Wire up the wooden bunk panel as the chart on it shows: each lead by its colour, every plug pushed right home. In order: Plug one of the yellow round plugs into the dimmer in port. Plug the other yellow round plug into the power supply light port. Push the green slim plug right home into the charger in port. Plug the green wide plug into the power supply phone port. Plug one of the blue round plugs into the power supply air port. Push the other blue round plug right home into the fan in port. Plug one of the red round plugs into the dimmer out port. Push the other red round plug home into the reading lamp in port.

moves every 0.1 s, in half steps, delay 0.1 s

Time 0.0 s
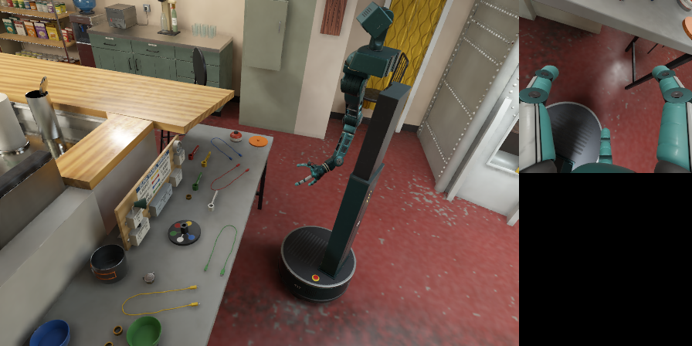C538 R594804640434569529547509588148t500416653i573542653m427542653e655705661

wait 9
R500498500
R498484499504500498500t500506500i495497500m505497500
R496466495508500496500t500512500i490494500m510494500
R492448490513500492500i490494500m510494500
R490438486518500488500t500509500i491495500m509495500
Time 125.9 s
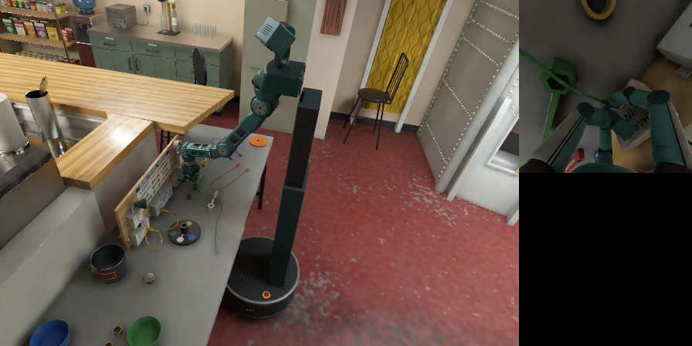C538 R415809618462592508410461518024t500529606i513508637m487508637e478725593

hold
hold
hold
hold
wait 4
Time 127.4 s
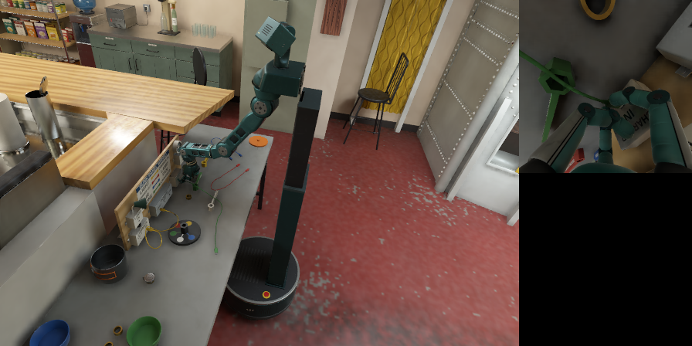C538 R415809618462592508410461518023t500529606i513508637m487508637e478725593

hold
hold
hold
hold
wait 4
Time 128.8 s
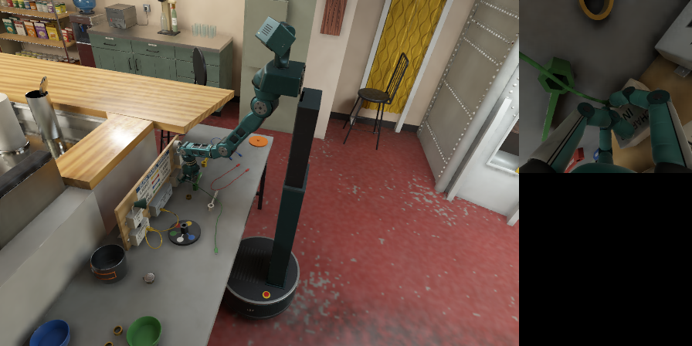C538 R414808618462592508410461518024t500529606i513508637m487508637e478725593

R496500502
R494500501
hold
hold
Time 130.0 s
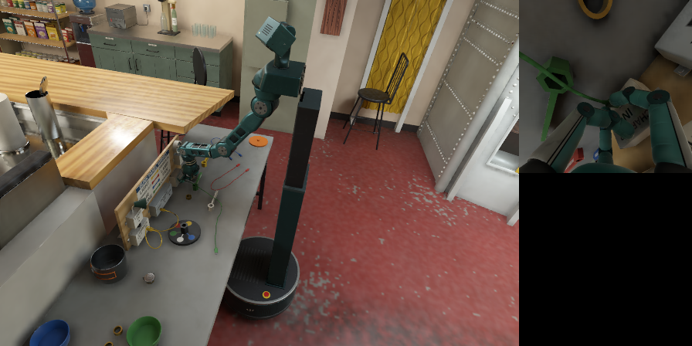C538 R414808618462592508409461518024t500529606i513508637m487508637e477725593

R513492492500502500500
R520484484499504502500
R524476475499508502500
R525470466501510503500
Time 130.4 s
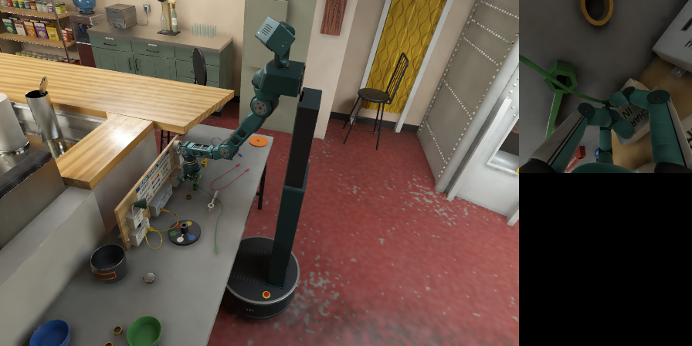C538 R416806617462592509410461519023t500529606i513508637m487508637e481728591

R521466457501510503500
R516472443499512502500
R507482431500512500500
R501492419500512500500
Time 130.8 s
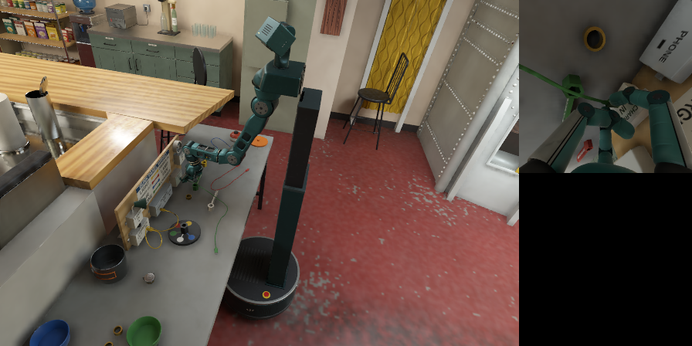C538 R421800608461591512412459526024t500529606i513508637m487508637e490733585

R495498410500510500500
R494500407498510499500
R491500408497510501500
R491506415497510501500
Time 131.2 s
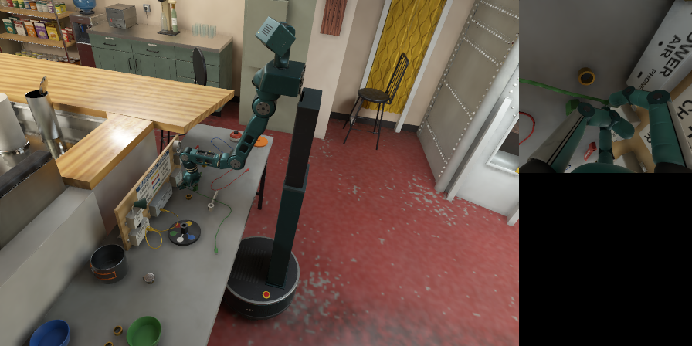C538 R420799590463591516415459533023t500529606i513508637m487508637e492734579

R494514426500508500500
R496528447500506500500
R498540467
R498550484497502501500
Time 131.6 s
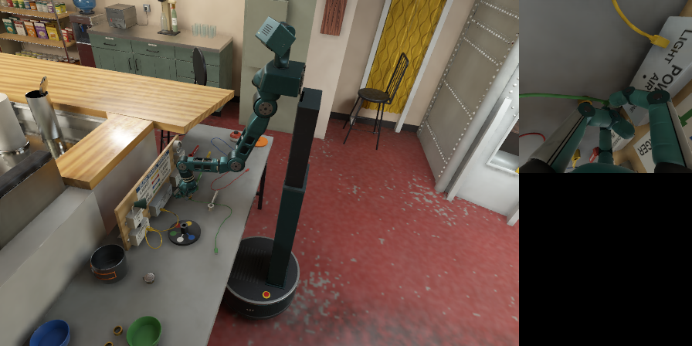C538 R419802575463591518417459538024t500529606i513508637m487508637e491733574

R499552494
R500550500
R499542502
R502534501
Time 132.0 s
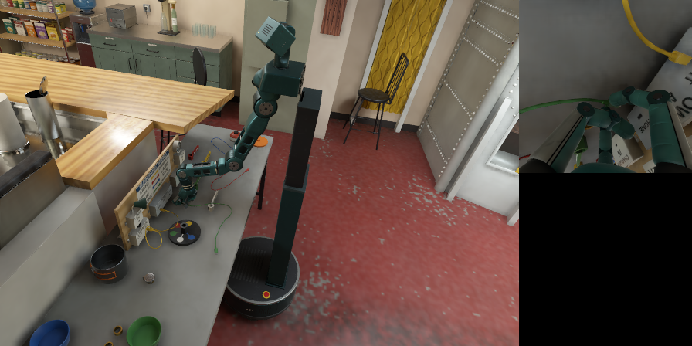C538 R419812573464591518417460539024t500529606i513508637m487508637e488732574

R502524501
R500514500
R500508500
R500506500
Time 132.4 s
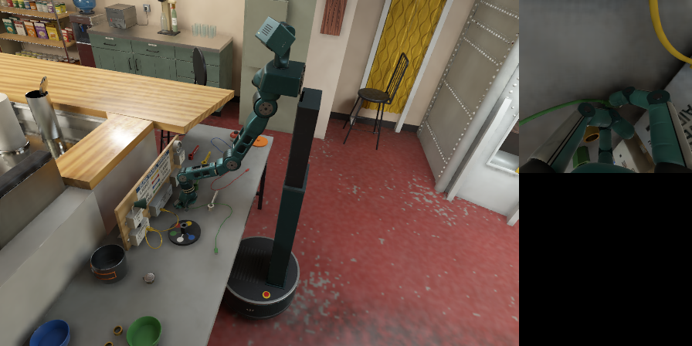C538 R419818573463591517417459539023t500529606i513508637m487508637e486731574

hold
hold
Rt500500499i505503500m496503500
Ri509505502m491505502
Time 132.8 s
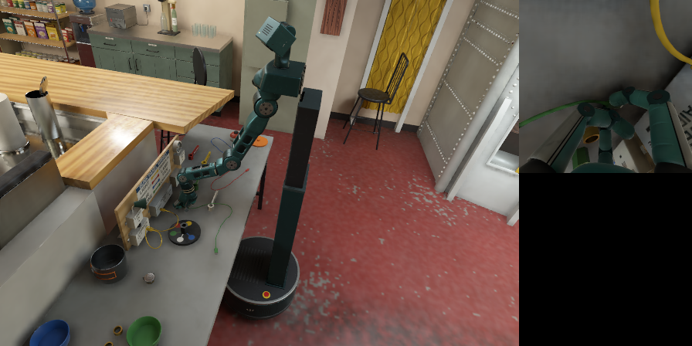C538 R419818573463591517418459539024t500529606i513508637m486508637e485731574

Rt500500501i513508507m487508507
Ri513508506m487508506
Ri513507506m487508506
Rt500500498i511506505m489506505
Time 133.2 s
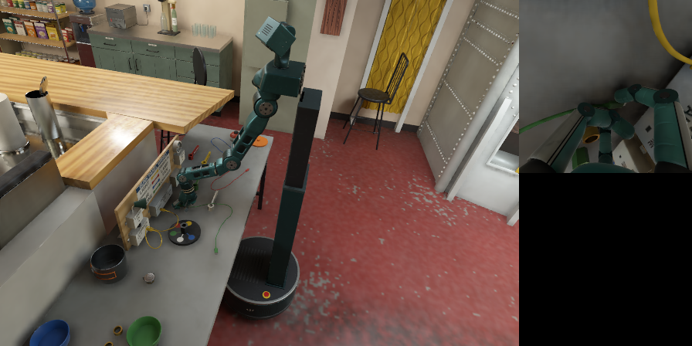C538 R418818573463591517418459539037t500529606i522513640m478513640e485731574

Rt500499497i505503504m495503504
Ri498499503m502499503
Ri493496503m507496503
hold
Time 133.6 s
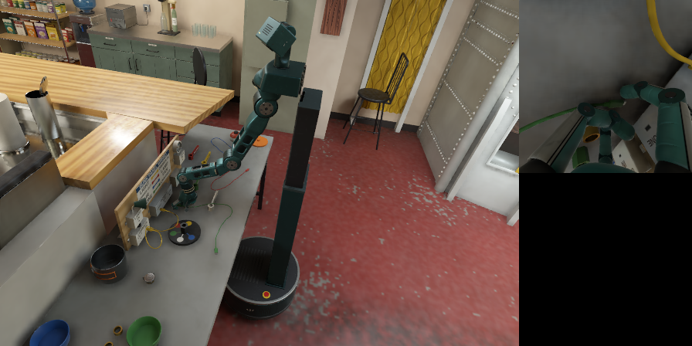C538 R419817573463591517418459539046t500529604i528516643m472516643e486731574

hold
hold
R504508501t500501501i501500501m499500501
R506500502t500500501i501500500m499500500
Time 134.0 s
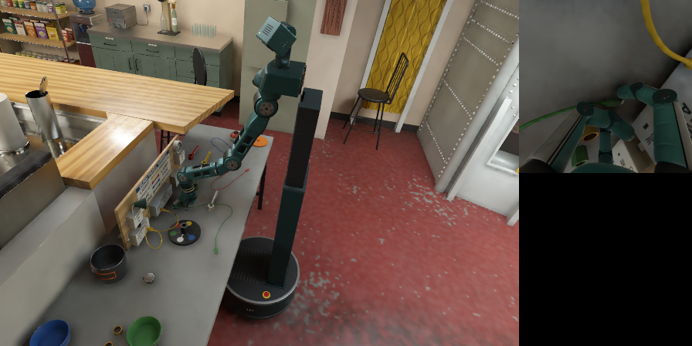C538 R418817573462591517418458539040t500528604i525514645m475514645e486731574

R507488500t500499500i501501501m499501501
R508476498
R512472493t500487514i503502501m497502501
R520476492t500476522i505503498m496503498
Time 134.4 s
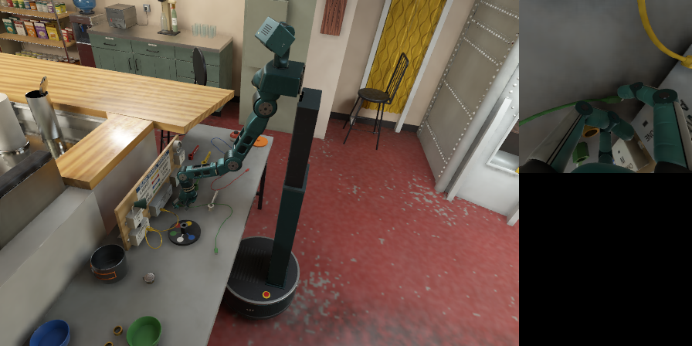C538 R419814573463591517417459539041t500528604i526515646m474515646e488732574

R520484492t500467524i505503496m496503496
R516492494t500469518i503502495m497501495
R508498496t500474513i500500495m499500495
Rt500483507i498499495m501499495
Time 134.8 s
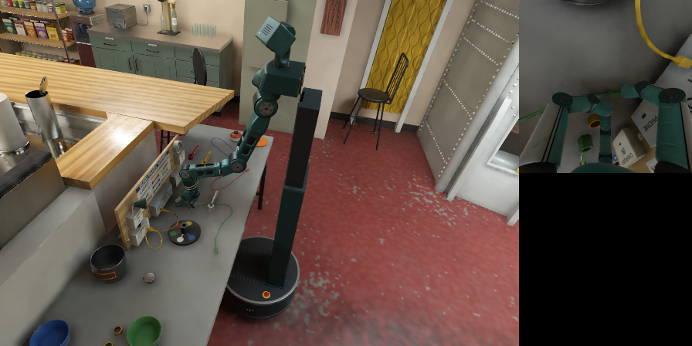C538 R423811571463591517417459539031t500496629i530517643m471517642e493734574

Ri497499495m502499495
Ri497498497m503498497
Ri497498498m503498498
Ri497498500m504498500
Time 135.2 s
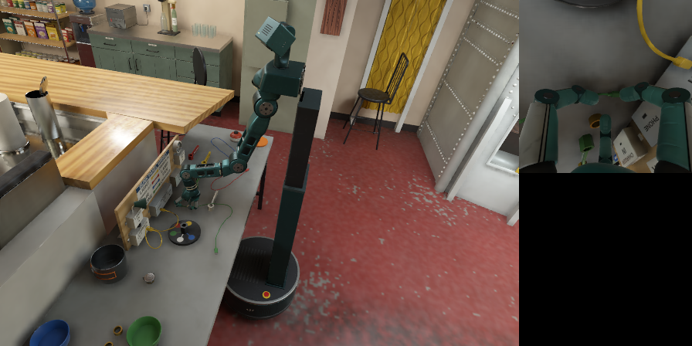C538 R423811571463591517417460539038t500480636i527515637m473516636e493734574

Rt500499500i496498500m504498500
Ri496498500m504497500
Ri496497500m504497500
Ri496497500m504497500
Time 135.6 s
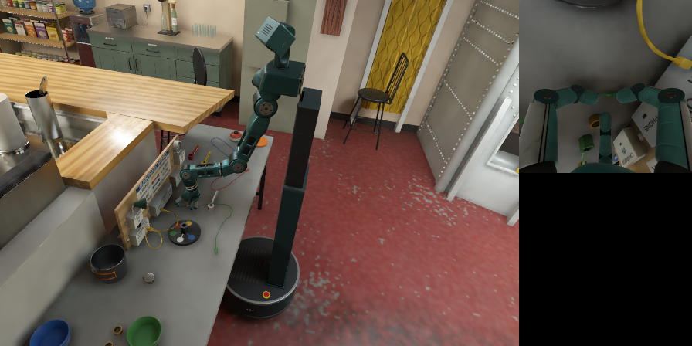C538 R423811571463591517417460539032t500479636i523513637m478513636e493734574

Rt500503504i496498500
Rt500507507
Rt500511503
Rt500519492
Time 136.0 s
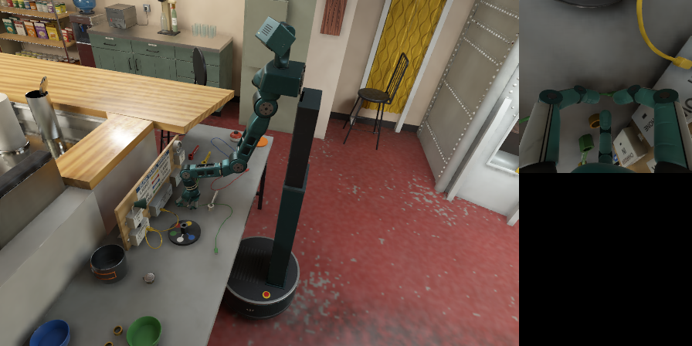C538 R423811571463591517417460539024t500483641i519511637m481511636e493734574

Rt500520489
Rt500519488
Rt500517486
Rt500516485
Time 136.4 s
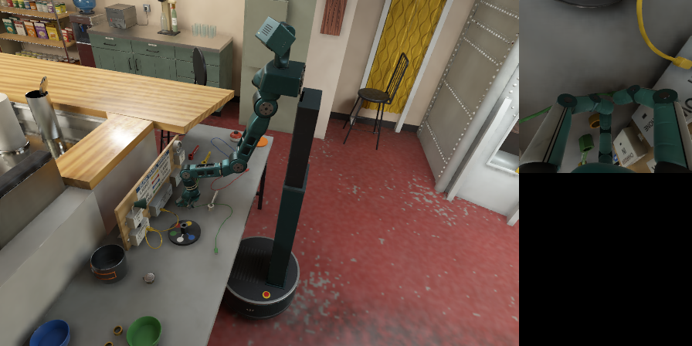C538 R423811571463591517417460539014t500503631i518511637m481511636e493734574

Rt500514485
Rt500513487
Rt500511488
hold
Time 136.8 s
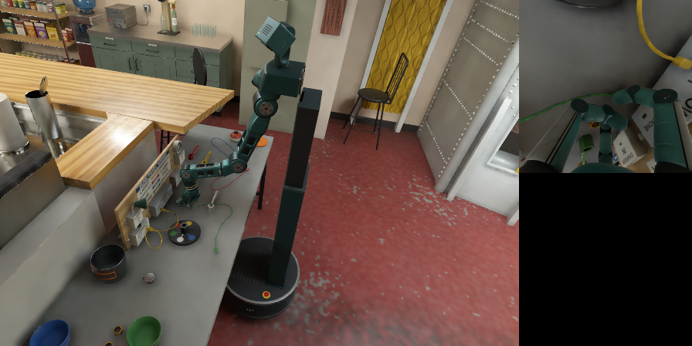C538 R423811571463591517417460539027t500522614i518511637m481511636e493734574

Rt500504496
hold
R501504503500492500500
R501510506500482500500
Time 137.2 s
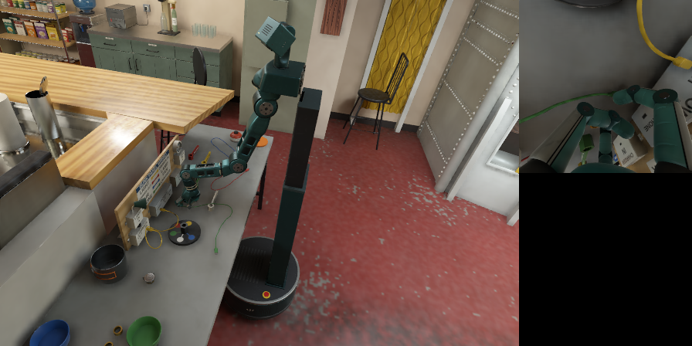C538 R423811571463591517417460539032t500529606i518511637m481511636e493734574

R503520509500472500500
R504526512500466500500
R501530510500474500500t500500498
R498528503500486500500t500499498
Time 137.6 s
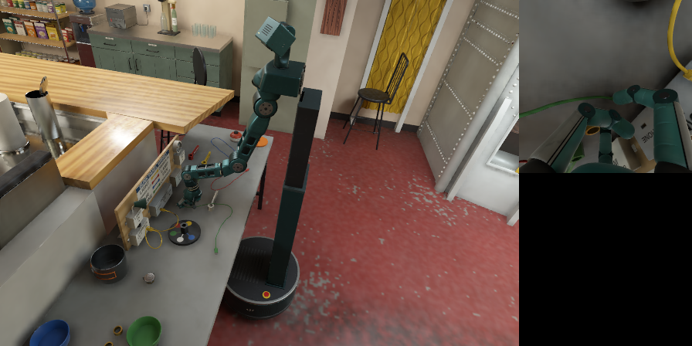C538 R424815573461591509411460521032t500529606i518511637m481511636e493734574

R499522502
R499516502
hold
Rt500501501
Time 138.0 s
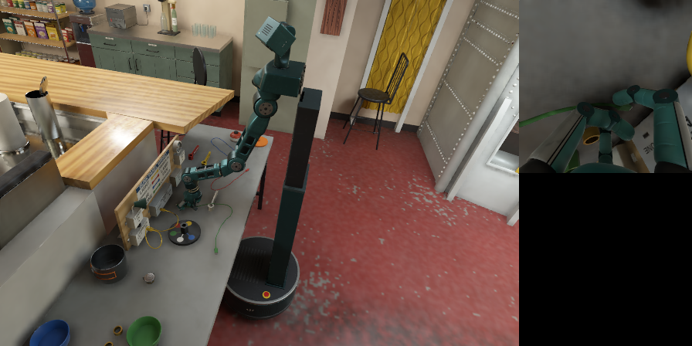C538 R423819573460591508411459518031t500529604i518510635m481511635e491733575

Rt500501502
Rt500501502
hold
Rt500499498
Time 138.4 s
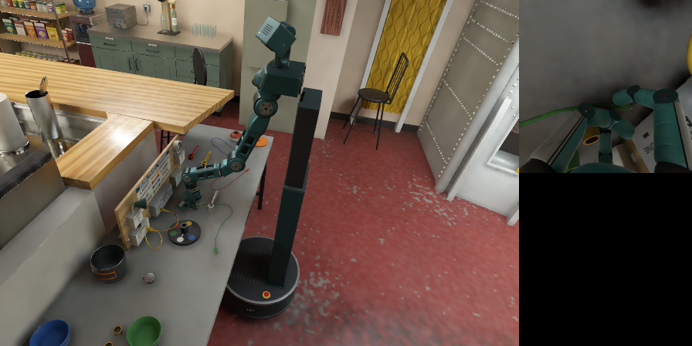C538 R423819573460591508411459518031t500530606i518510635m482511635e491733575

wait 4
R501508503
hold
hold
hold
Rt500475530i497498501m503498501
Rt500471532
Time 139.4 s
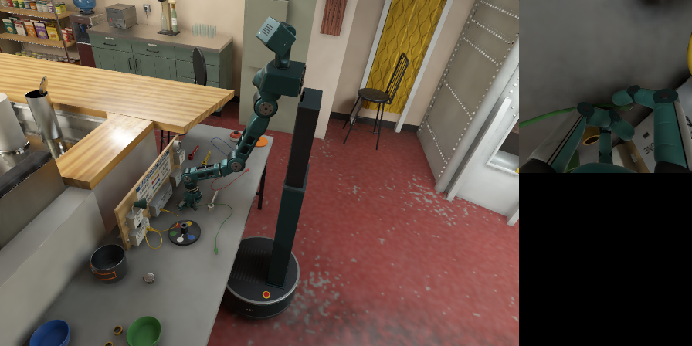C538 R423819573460591508411459518030t500528604i518510635m482510635e491733575

hold
R504508501501500498500i497498501m503498501
Ri496498501m504498501
hold
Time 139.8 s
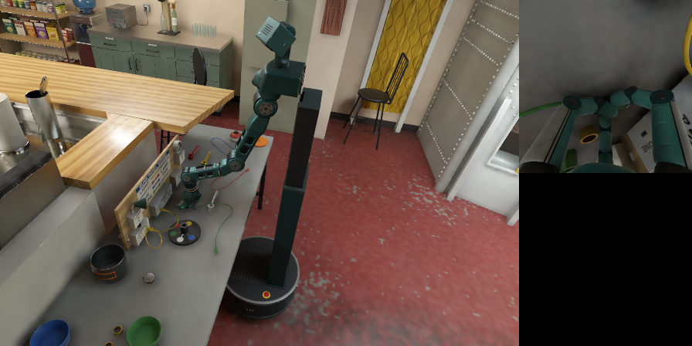C538 R422818573459591508411459518013t500509628i515509636m485509636e490733575

Ri496498500m504498500
Rt500492507i495497500m505497500
hold
Ri495497500m505497500
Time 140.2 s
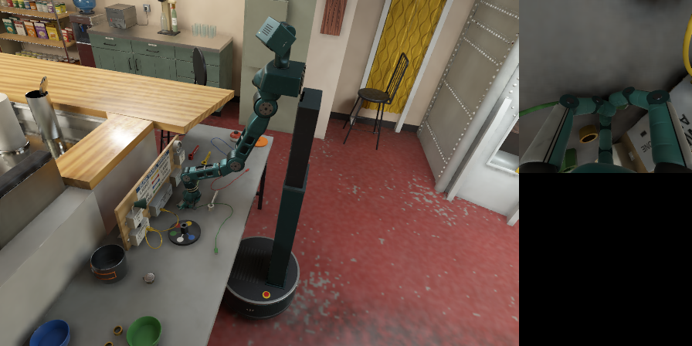C538 R422818573459591508411459518008t500507630i513507637m487507637e490733575

Rt500515486i495497499m505497499
hold
Rt500515485
Rt500512486i499499501m501499501
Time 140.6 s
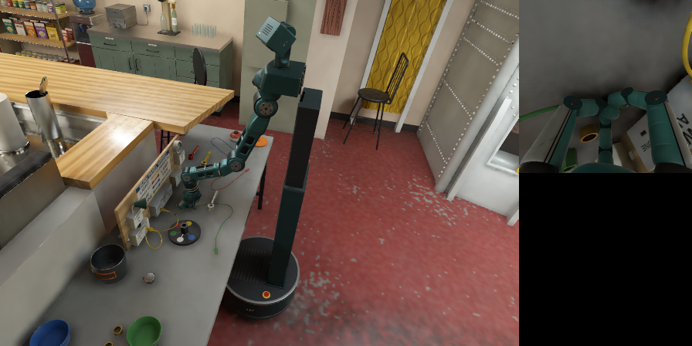C538 R422818573459591508411459518010t500517622i510506637m490506637e491733575

Rt500509489i501501502m499500502
Ri502501503m498501503
Ri503501503m497501503
hold
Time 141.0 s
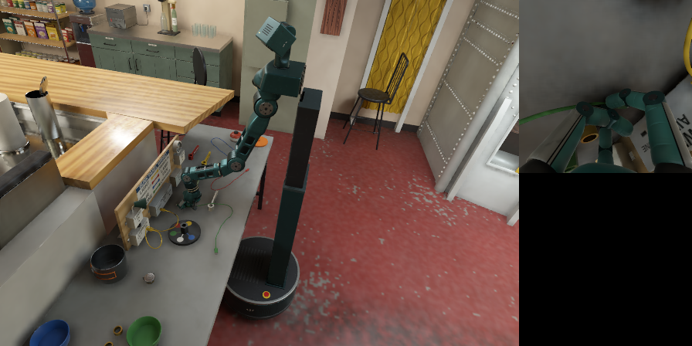C538 R422818573459591508411458518016t500529607i509505636m491505636e491733575

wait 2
R509510501
R509504501
R509494501
R506484502t500499498
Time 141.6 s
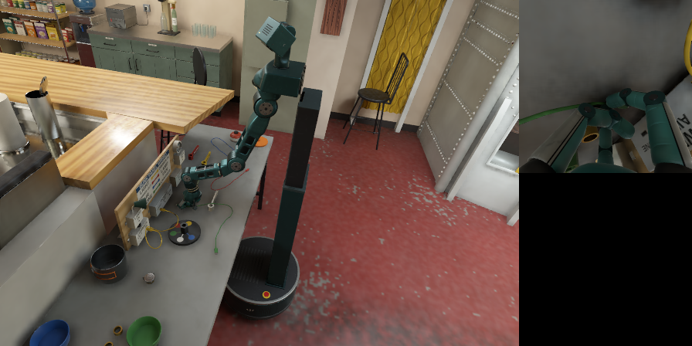C538 R423818573460591508411459518017t500530606i509505637m491505636e491734575

R498468506
R497458512t500500499
R498452518
R497452519t500500501
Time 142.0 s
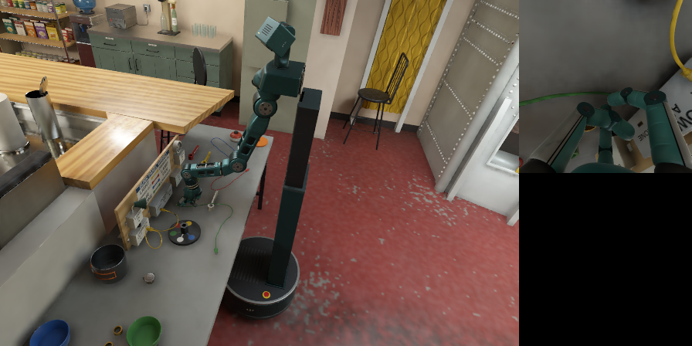C538 R423812575460591508410459518020t500529604i511506639m489506639e494734575

R496460517t500500502
R497472512
R498486506t500500498
hold
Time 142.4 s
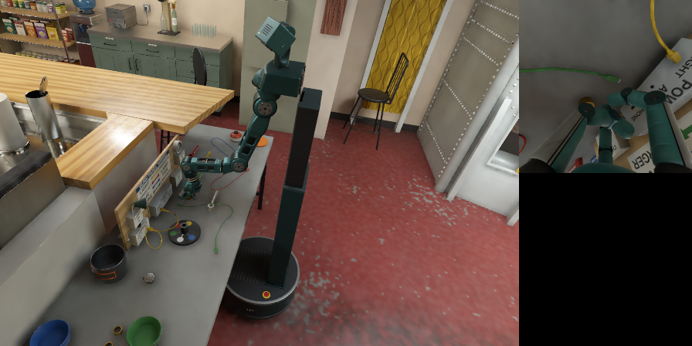C538 R422804578460591508410459518020t500529607i511506639m489506639e495735576

R500500500
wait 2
Rt500500501
hold
Rt500500502
Rt500500502
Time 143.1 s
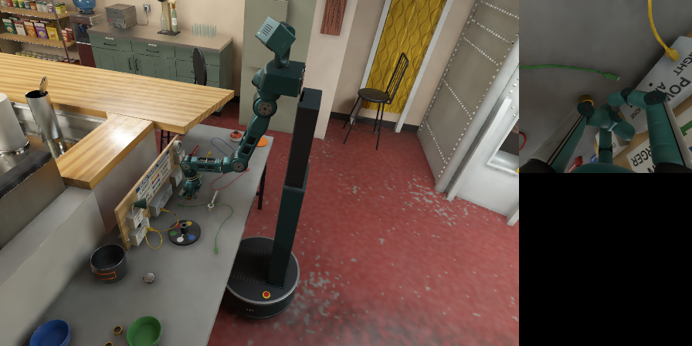C538 R422803578460591508410459518020t500529604i511506639m489506639e495735576

hold
Rt500489513i496498498m504498498
R498506496t500463529i501500498m499500498
R494516491500498500500t500453528i506503498m494503498
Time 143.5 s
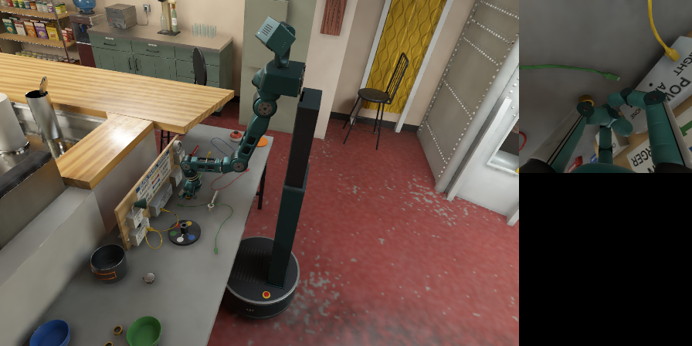C538 R422803578460591508410459518014t500524612i510506638m490506638e495735576

R488526485500494500500t500463517i509505499m491505499
R485530483499492502500
R487528484t500492502
R491520489500496500500t500496501
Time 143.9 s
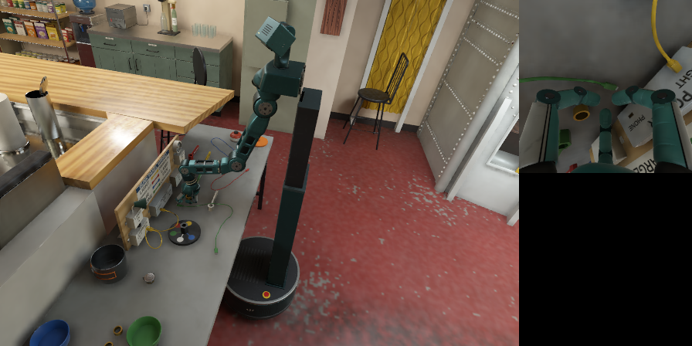C538 R420809575460591506410459514022t500482636i517510636m483510636e492734575

R494510494
hold
hold
hold
hold
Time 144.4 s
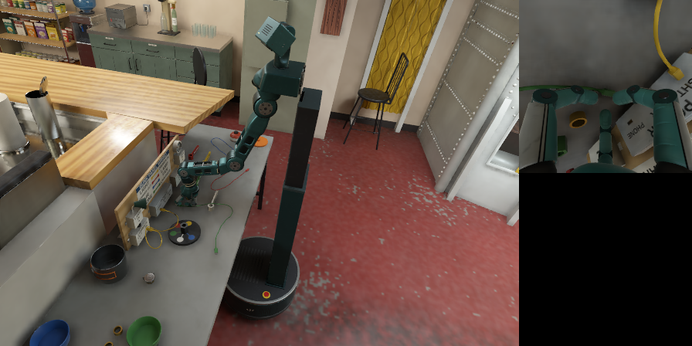C538 R419811574460591506410459513025t500479637i518510636m482510637e490733575

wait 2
Rt500507507
hold
Rt500514498
Rt500520489
Rt500520489
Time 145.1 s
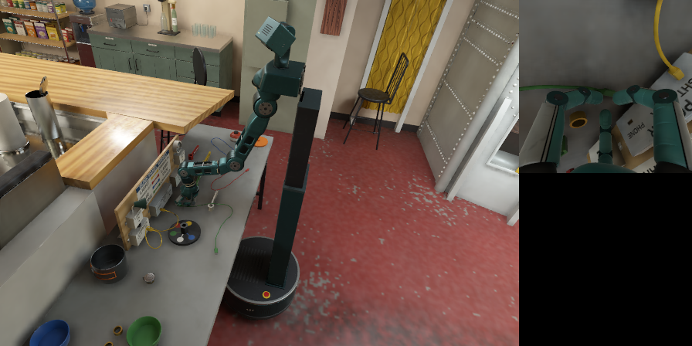C538 R419811574460591506410459513018t500489640i518510636m482510637e490733575

Rt500518487
Rt500517486
Rt500516485
Rt500514486
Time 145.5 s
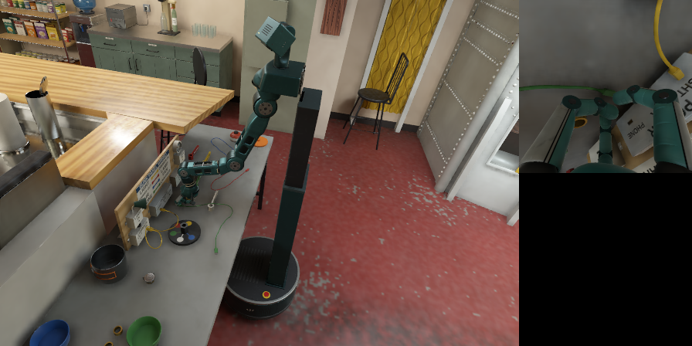C538 R419811574460591506410459513020t500513623i518510636m482510637e490733575

Rt500512486
Rt500509489
hold
hold
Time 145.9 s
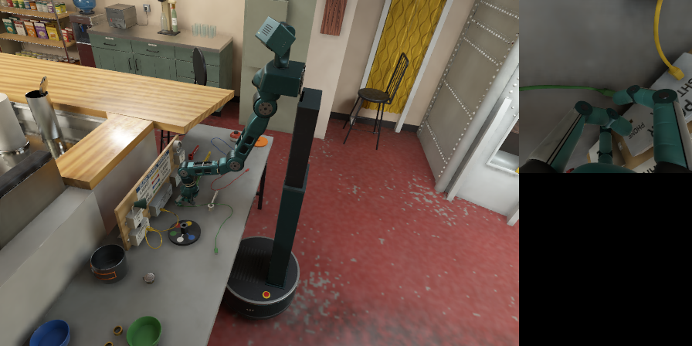C538 R419811574460591506410459513030t500528607i518510636m482510637e490733575

Rt500501500
hold
hold
Rt500500498
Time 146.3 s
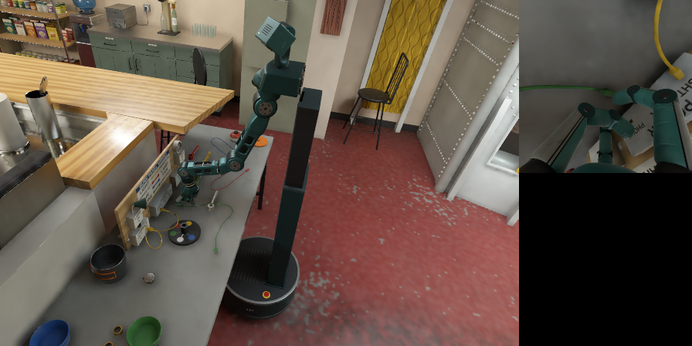C538 R419811574460591506410459513031t500530606i518510636m482510637e490733575

Rt500499497
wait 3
Rt500500501
Rt500501502
Rt500501502
Rt500501502
hold
R508506498t500499498
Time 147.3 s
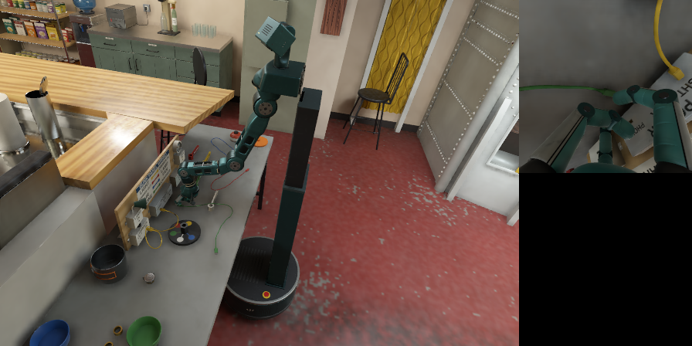C538 R419811574460591506410459513031t500529606i518510636m482510637e490733575

R515514495498502499500
R520524494
R518528495500502500500
R511528498
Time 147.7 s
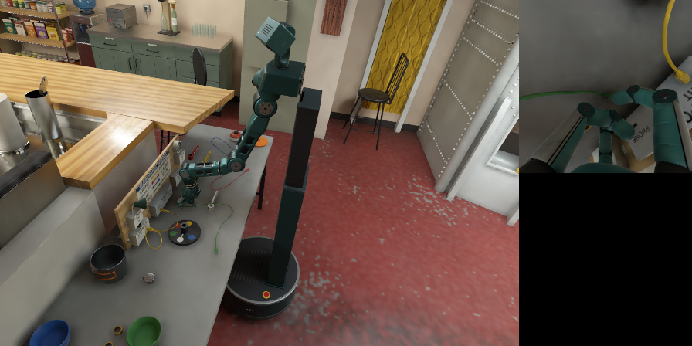C538 R421813573460591506410460514030t500529604i518510636m482510637e491734575

R503526499
R497520501t500501501
R496514499t500501502
Rt500501502
